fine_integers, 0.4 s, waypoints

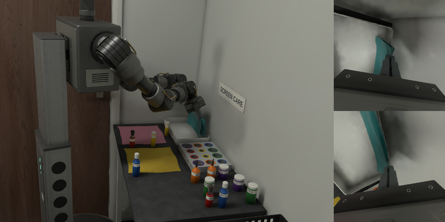R 696 -33 135, 45 -14 -88, 85 -25 47, 3. L 744 130 134, 45 -13 -88, 85 -26 47, 3. Base. Camera -383 -1390 797, 50 80 -34, 86 -51 7
69554,-3347,13483,21797,16290,4025,281,74427,13001,13392,21857,16254,4109,289,0,0,0

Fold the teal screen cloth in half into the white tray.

69537,-3362,13561,21787,16297,4030,78,74346,12995,13469,21851,16261,4109,28,0,0,4
